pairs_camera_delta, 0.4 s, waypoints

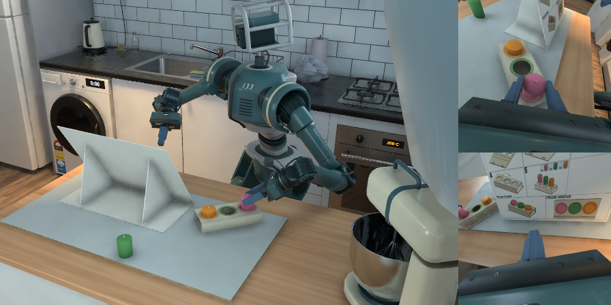R -250 -38 1791, -13 86 -50, -99 -7 14, 0. L 62 144 1555, -80 44 40, 22 -40 89, 43. Base. Camera 869, 1 -91 -42

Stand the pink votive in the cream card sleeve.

L: position x=+0 y=+9 z=+4 grip=-10 | base forward=+0 left=+0 turn_left=+0.0
